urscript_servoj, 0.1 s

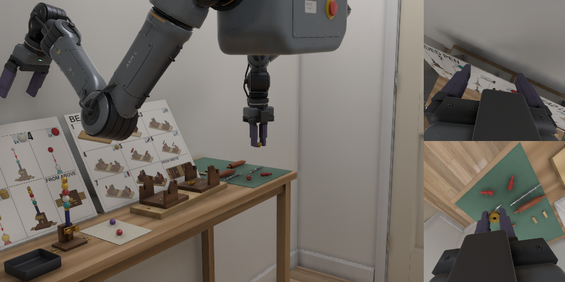R joints 78 76 -113 114 -58 -17 -28, 325 -407 116, 1 0 -100, 47 88 0, 23. L joints 29 13 -11 104 6 -104 16, 614 291 344, 48 21 -85, 26 -96 -8, 94. Torso joints 626. Base. Camera -584 1007 464, 61 -77 -20, -79 -61 -2
servoj([1.3535, 1.3339, -1.9756, 1.9932, -1.0084, -0.2905, -0.4905]) # right
rq_move(193) # right
servoj([0.5078, 0.2339, -0.1869, 1.8209, 0.0999, -1.8129, 0.2808]) # left
rq_move(0) # left
set_torso([0.626])
set_base([0.000, 0.000, 0.0000])

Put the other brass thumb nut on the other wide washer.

servoj([1.3992, 1.2175, -1.9965, 2.0593, -1.0625, -0.3152, -0.4537]) # right
rq_move(255) # right
servoj([0.5078, 0.2342, -0.1866, 1.8218, 0.0996, -1.8142, 0.2804]) # left
set_base([0.000, 0.000, 0.0003])
